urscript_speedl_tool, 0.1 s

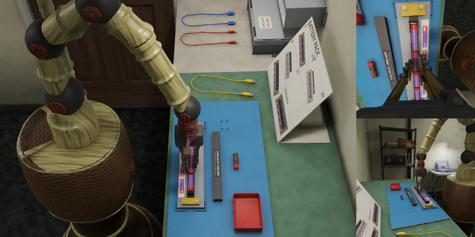R -35 1261 937, -1 100 1, -100 -1 4, 16. Camera 1320, -5 74 67, 100 6 0

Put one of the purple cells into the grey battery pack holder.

speedl(in_tool([-0.002, 0.000, 0.010, 0.00, 0.00, 0.00]), a=5)
rq_move(255)
